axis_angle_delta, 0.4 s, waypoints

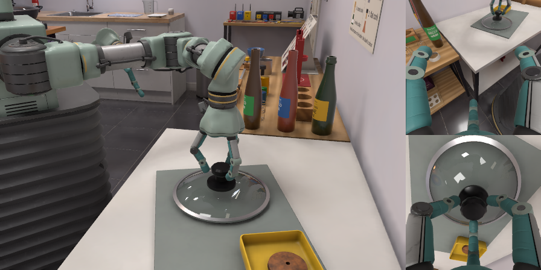R 371 -474 82, 0 0 -100, 83 -56 0, 53, tips 0 -34 146, 30 17 146, -30 18 146. L 427 87 163, 20 -89 -40, -83 -37 42, 142, tips 0 82 147, 71 -41 147, -71 -41 147. Camera -29 -1051 476, 47 78 -41, 85 -52 -1

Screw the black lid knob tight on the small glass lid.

right position: 0.0 0.1 0.0; rotation: 0.00 0.00 1.00 58.3; gripper: 5.4; thumb: 0.0 -0.1 0.0; index: 0.0 0.0 0.0; middle: 0.0 0.0 0.0
left position: 0.0 0.0 0.0
